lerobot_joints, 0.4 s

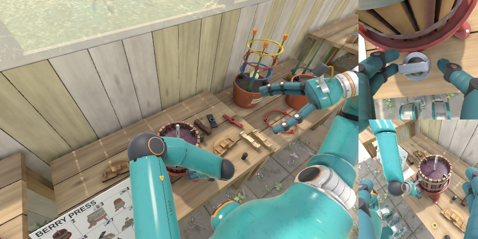R joints 47 91 52 129 130 -87 114, 279 -218 566, 52 66 -54, 78 -62 0, 126, tips 0 -75 146, 12 74 147, -12 74 147. L joints 134 15 -107 115 -107 70 30, 379 -67 148, 47 6 -88, -18 -97 -17, 54, tips 0 36 146, 12 -34 147, -12 -36 147. Torso joints 427. Base. Camera 136 176 905, 56 -35 -75, -54 -84 -1
{"right_j1.pos": 47.5, "right_j2.pos": 91.0, "right_j3.pos": 51.7, "right_j4.pos": 129.4, "right_j5.pos": 130.0, "right_j6.pos": -86.5, "right_j7.pos": 113.5, "right_grip.pos": 100, "right_thumb_x.pos": 0.0, "right_thumb_y.pos": -74.9, "right_thumb_z.pos": 145.6, "right_index_x.pos": 11.5, "right_index_y.pos": 73.6, "right_index_z.pos": 146.7, "right_middle_x.pos": -11.5, "right_middle_y.pos": 73.6, "right_middle_z.pos": 146.7, "left_j1.pos": 133.9, "left_j2.pos": 15.2, "left_j3.pos": -107.4, "left_j4.pos": 115.1, "left_j5.pos": -106.6, "left_j6.pos": 70.3, "left_j7.pos": 29.6, "left_grip.pos": 43, "left_thumb_x.pos": 0.0, "left_thumb_y.pos": 36.3, "left_thumb_z.pos": 145.8, "left_index_x.pos": 11.5, "left_index_y.pos": -34.4, "left_index_z.pos": 146.5, "left_middle_x.pos": -11.5, "left_middle_y.pos": -35.8, "left_middle_z.pos": 146.8, "t1.pos": 426.5, "forward.pos": 0.0, "left.pos": 0.0, "turn_left.pos": 0.0}

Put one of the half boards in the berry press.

{"right_j1.pos": 45.9, "right_j2.pos": 85.4, "right_j3.pos": 45.6, "right_j4.pos": 127.2, "right_j5.pos": 132.1, "right_j6.pos": -89.6, "right_j7.pos": 99.5, "right_grip.pos": 84, "right_thumb_x.pos": 0.0, "right_thumb_y.pos": -61.4, "right_thumb_z.pos": 145.3, "right_index_x.pos": 11.5, "right_index_y.pos": 60.0, "right_index_z.pos": 146.5, "right_middle_x.pos": -11.5, "right_middle_y.pos": 60.0, "right_middle_z.pos": 146.5, "left_j1.pos": 137.8, "left_j2.pos": 18.1, "left_j3.pos": -105.0, "left_j4.pos": 117.9, "left_j5.pos": -102.5, "left_j6.pos": 70.9, "left_j7.pos": 28.3, "left_grip.pos": 43, "left_thumb_x.pos": 0.0, "left_thumb_y.pos": 36.2, "left_thumb_z.pos": 145.8, "left_index_x.pos": 11.5, "left_index_y.pos": -34.2, "left_index_z.pos": 146.6, "left_middle_x.pos": -11.5, "left_middle_y.pos": -35.4, "left_middle_z.pos": 146.8, "t1.pos": 425.9, "forward.pos": 0.1, "left.pos": -0.1, "turn_left.pos": 0.0}
